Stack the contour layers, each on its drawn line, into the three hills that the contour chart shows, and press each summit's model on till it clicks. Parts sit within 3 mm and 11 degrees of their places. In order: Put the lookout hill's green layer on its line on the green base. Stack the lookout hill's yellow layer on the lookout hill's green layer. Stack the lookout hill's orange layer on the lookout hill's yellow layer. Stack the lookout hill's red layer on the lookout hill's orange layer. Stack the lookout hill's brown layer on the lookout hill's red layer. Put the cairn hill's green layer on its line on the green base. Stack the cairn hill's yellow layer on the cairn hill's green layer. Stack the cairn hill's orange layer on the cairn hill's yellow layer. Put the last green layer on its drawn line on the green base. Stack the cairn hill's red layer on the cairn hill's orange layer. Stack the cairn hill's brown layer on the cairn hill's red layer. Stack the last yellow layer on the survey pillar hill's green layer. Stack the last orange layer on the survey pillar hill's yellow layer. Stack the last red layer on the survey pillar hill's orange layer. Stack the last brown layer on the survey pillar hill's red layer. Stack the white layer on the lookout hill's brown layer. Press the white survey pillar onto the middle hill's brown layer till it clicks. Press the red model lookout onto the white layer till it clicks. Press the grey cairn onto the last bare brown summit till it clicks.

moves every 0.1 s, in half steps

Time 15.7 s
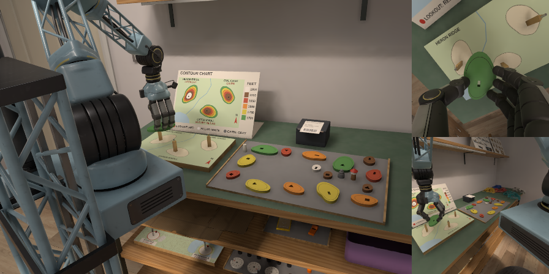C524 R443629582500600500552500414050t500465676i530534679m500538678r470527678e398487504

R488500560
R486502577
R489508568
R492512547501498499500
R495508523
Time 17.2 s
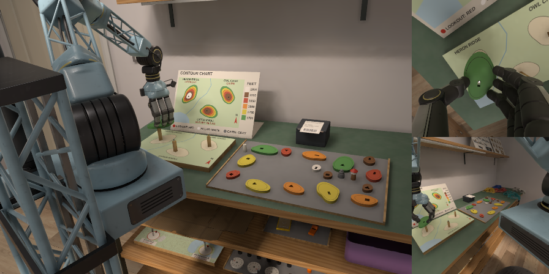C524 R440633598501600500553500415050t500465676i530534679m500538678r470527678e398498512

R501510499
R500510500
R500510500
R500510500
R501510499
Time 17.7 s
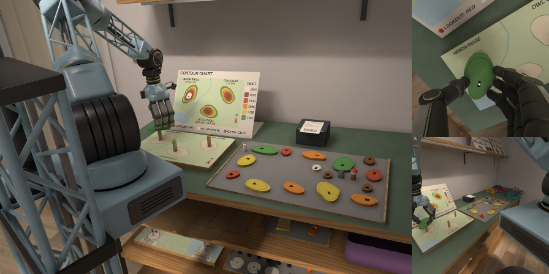C524 R440635598501600500553500415050t500465676i530534679m500538678r470527678e398499513

R501510499
R501508499
hold
hold
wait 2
R500512500e496512504
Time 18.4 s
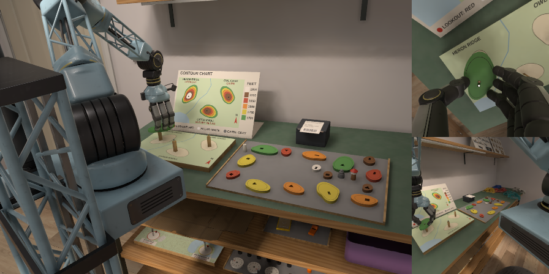C524 R440637598501600500553500415050t500465676i530534679m500538678r470527678e398500514

R500528500e496520510
R500544500e498526517
R500548500e502526518
R501544499e502526518
R501536499e502520513
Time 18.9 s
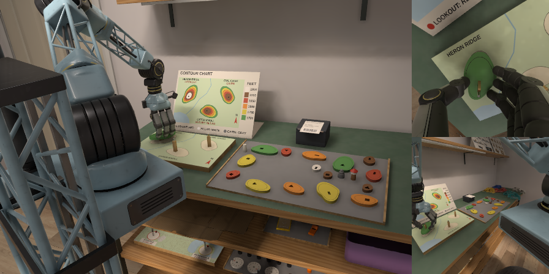C524 R440646598501600500553500415050t500465676i530534679m500538678r470527678e398506517

R501524499e502512510
R501516499e502510507
Re500504503
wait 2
Rt500507499i500494499m500497500r500500499
R500500500t500501499i500500499m500500499r500506500
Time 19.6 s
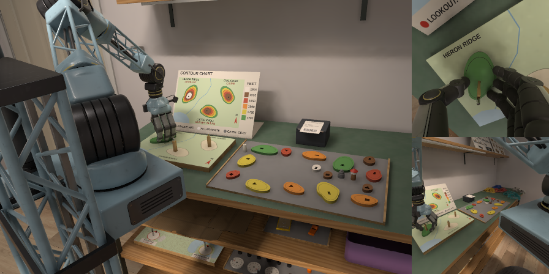C524 R440650598501600500553500415050t500465676i530534679m500538678r470527677e398508519

R500498500t500493500i500506499m500503500r500513501
R500496500t500490500i500508499m500504500r500515501
R500482500t500489501i500508500
R500464500t500493500
R500434500t500497500i500502500
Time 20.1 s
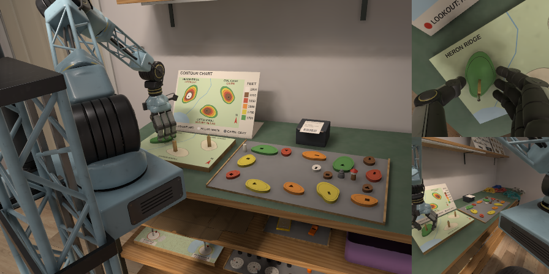C524 R440647598501600500553500415063t500456676i530542678m500542678r470542678e398505517

R503414497m500501500
R511414491
R525434479499496501500
R551464460499490501500e523460481
R574486440500484500500
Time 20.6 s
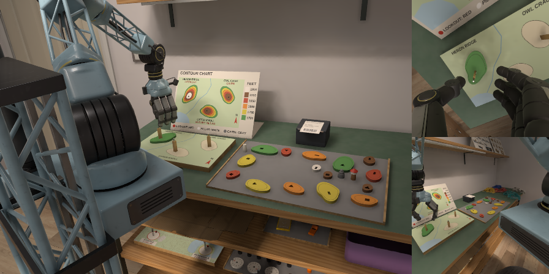C524 R445630594500600501555500417064t500455676i530543678m500542678r470542678e401494510

R596498422500482500500
R607500413500480500500
R612500407497480500500
R611498409497480500500e570462486
R609498410500480500500e573466485
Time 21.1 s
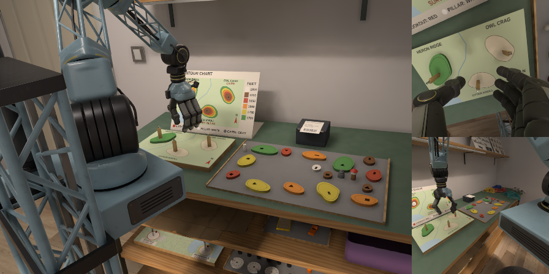C524 R471629573500600501569500427064t500455676i530543678m500542678r470542678e417482506

R611500409500480500500
R612500407499480499500
R611500409499480499500
R611500409497480500500
R611498409499480501500
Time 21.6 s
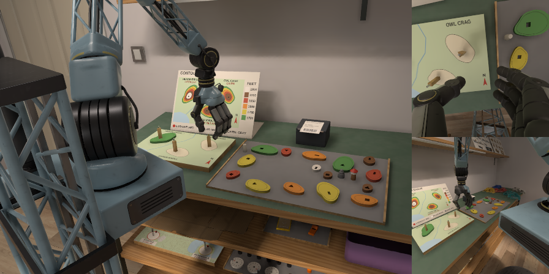C524 R499630550500600501581500441064t500455676i530543678m500542678r470542678e438474502

R612500407500480500500e583486481
R611500409500480500500e580490481
R611500409499480499500e581494479
R612498410499480499500
R611500409499480499500
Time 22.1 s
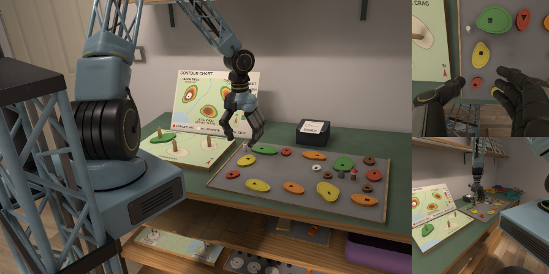C524 R527630527500600500590500457064t500455676i530543678m500542678r470542678e461471496

R611500409500480500500
R609500410500480500500
R612498410500482500500
R609500410499480499500
R609502410499480499500e581514471
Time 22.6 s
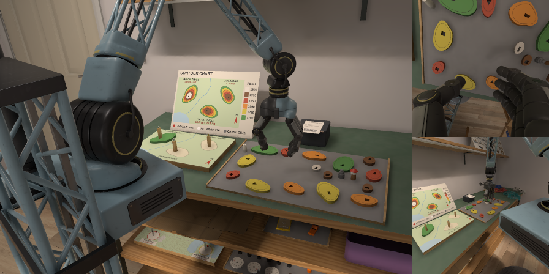C524 R555630504499600500596501473064t500455676i530543678m500542678r470542678e483472487

R611514409499480499500e587522474
R611528409500482500500e594532472
R604548413500482500500e602544471
R593558422501482499500e598550473
R567552445501486499500e575540477
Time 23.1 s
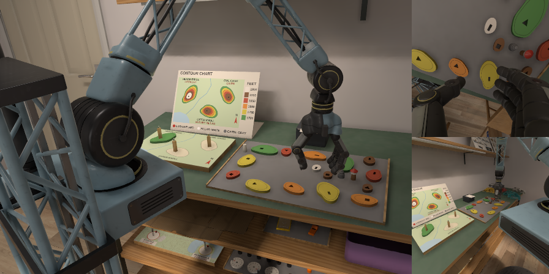C524 R582638482499600500600501490064t500455676i530543678m500542678r470542678e507481480

R544536464500492497500
R519516485500496497500
hold
hold
hold
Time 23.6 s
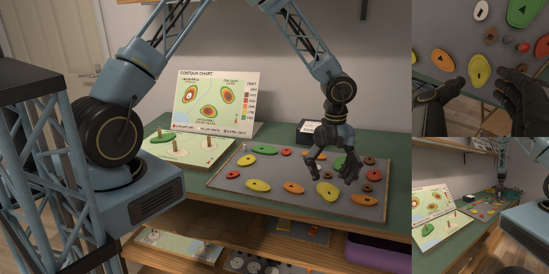C524 R588643477500600500600500494064t500455676i530543678m500542678r470542678e514485478

hold
R500514500t500502500i500498500m500498500r500498500
R500528500t500505500i500495500m500496500r500496500
R501540499t500503500i500499500m500499500r500498500
R501540499t500501500i500499500m500499500
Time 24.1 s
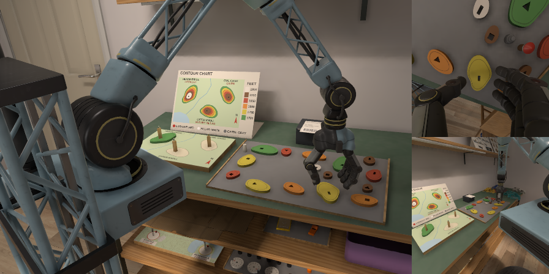C524 R588648477500600500600500494059t500458676i530540678m500540678r470540678e516488479

R499536499t500501500
R499526499t500504500i500498500m500498500r500498500
R500516500t500502500i500499500m500499500
R499510499r500499500
R500506500i500499500m500499500r500499500
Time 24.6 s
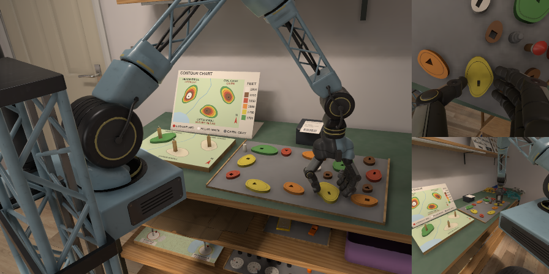C524 R588654477500600500600500494056t500460676i530540678m500539678r470539678e520491479

hold
hold
Rt500502500i500498500m500499500r500498500
Rt500506500i500495500m500495500r500495500
Rt500509500i500492500m500492500r500492500
R500500500500498500500t500511500i500490500m500489500r500489500
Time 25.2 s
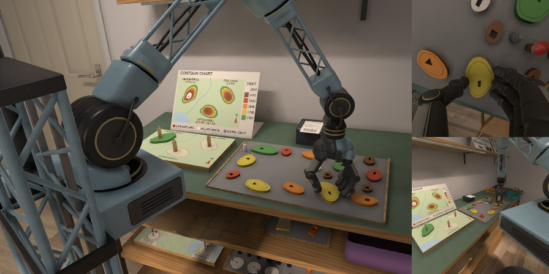C524 R588654477500600500600500494047t500465676i530533678m500535678r470533678e520491479

Rt500512500i500489500m500488500r500488500
Rt500513500i500488500m500488500r500488500
Rt500501499i500488500m500500499r500488500
Rt500504498i500499499m500497498r500501499
Rt500507497i500498498m500496498r500501499
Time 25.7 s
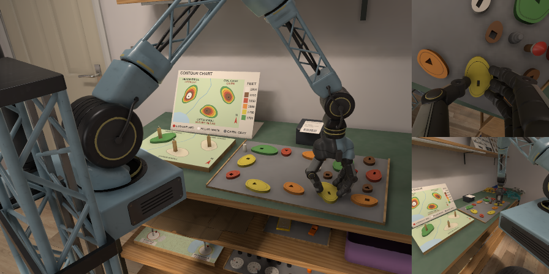C524 R588654477500600500600500495041t500467677i530526679m500532678r470522678e520491479

R497502500t500511497i500497498m500495499r500500499
Rt500511497m500494499r500499499
R500500500t500511497m500493499
hold
hold
R499484501
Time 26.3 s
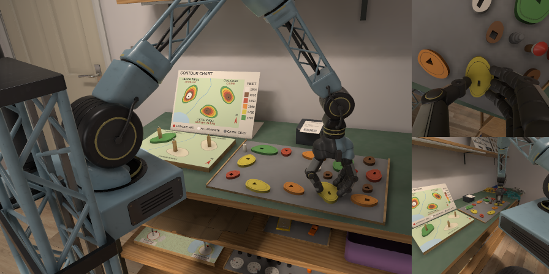C524 R588654477500600500600500495041t500468676i530528679m500533679r470523677e520491479

R493462505500502500500
R475430521500506500500
R454410539500510500500
R430404558500514500500
R414412570500518500500
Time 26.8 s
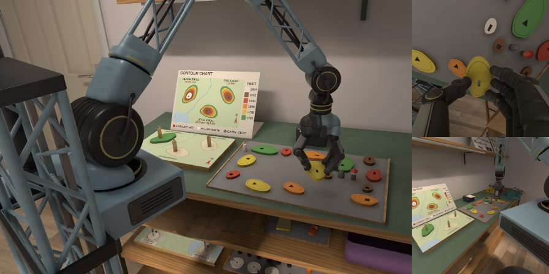C524 R577635486501600501599499487041t500468676i530528679m500533679r470523678e505479480

R402436581499520501500e403446508
R396462587499520501500
R393486587499520501500
R392496588499522501500
R391500590499522501500
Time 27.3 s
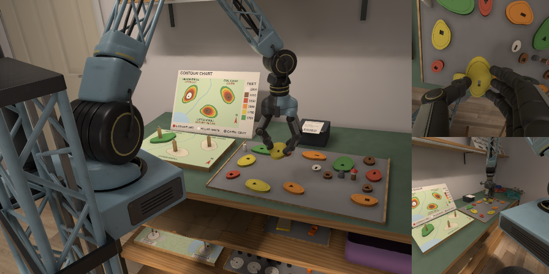C524 R553628505501600500596499471041t500468676i530528679m500533679r470523678e482470485

R395498588500520500500
R393498587501520501500
R393500587501520501500
R395500588501520501500e418504533
R395500588500520500500e415508533
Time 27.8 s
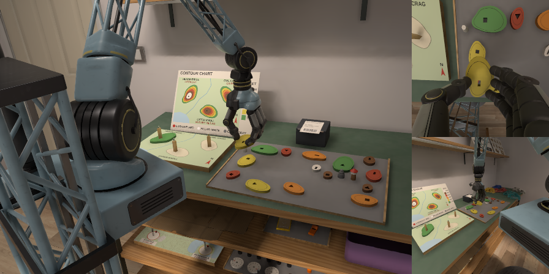C524 R524628529500600500588500452041t500468676i530528679m500533679r470523678e461469493

R392500588500520500500e416510529
R393500587500520500500e419512523
R395500585501520501500e419516523
R393500587501522501500e420518522
R395500588500522500500
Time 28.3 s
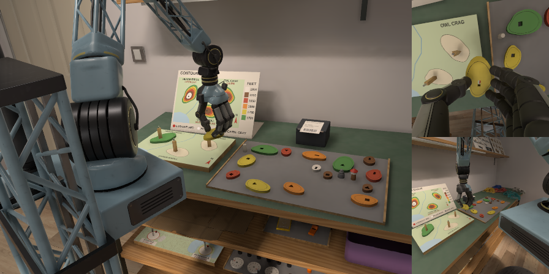C524 R497627551500600500577500436041t500468676i530528679m500533679r470523678e440473499

R393500587500520500500
R393500587500520500500
R393498587501520501500
R395500588501520501500
R396500587501520501500
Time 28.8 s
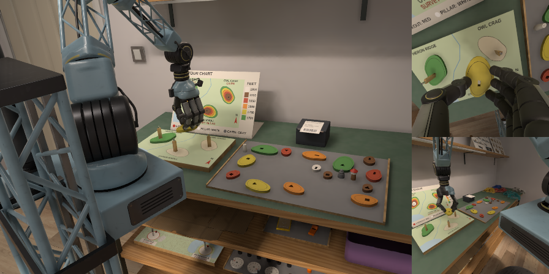C524 R470628574500600500565500424041t500468676i530528679m500533679r470523678e421480504

R395500585500520500500
R395500585500520500500e429544519
R397502582503520500500e431548519
R407506578503520500500
R429512557501514501500
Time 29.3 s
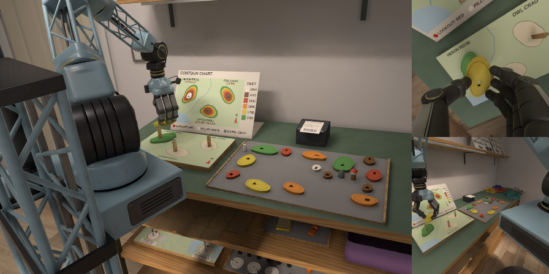C524 R444628594501600500550499413041t500468676i530528679m500533679r470523678e403491509

R455518537501510501500
R481516518
R493506507
hold
R501500499
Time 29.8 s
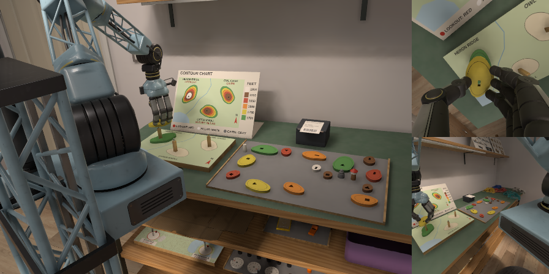C524 R440631598500600500547500412041t500468676i530528679m500533679r470523678e400496511

hold
hold
hold
R501498499
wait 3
R501500499
R501502499497500500500
R501506501496500502500
R501508501
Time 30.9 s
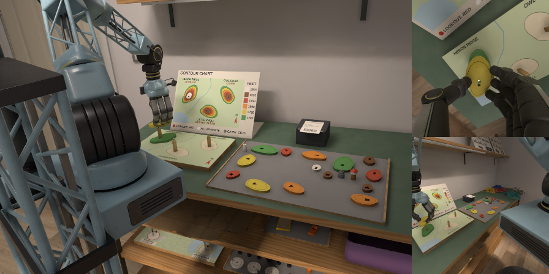C524 R440631598500600499548499412041t500468676i530528679m500533679r470523678e401496512

R500510500
R499508499
R500510500
R500512500
R500510500
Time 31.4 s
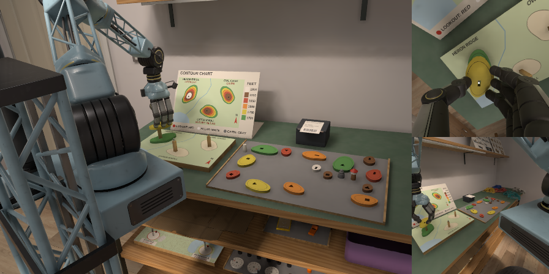C524 R440634598499600498548499412041t500468676i530528679m500533679r470523677e401498513

R500508500
R501508499
R501510499
R500508500
hold
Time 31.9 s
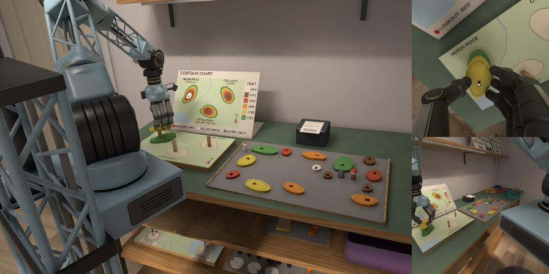C524 R440636598499600498548499412041t500468676i530528679m500533679r470523677e401499514

hold
R501500499
hold
hold
R501508499
R501520499
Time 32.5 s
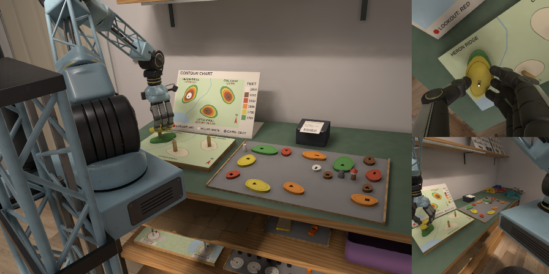C524 R440638598499600499548499412041t500468676i530528679m500533679r470523677e401499515

R501534499
R501540499
R501538499
R501532499
R501522499
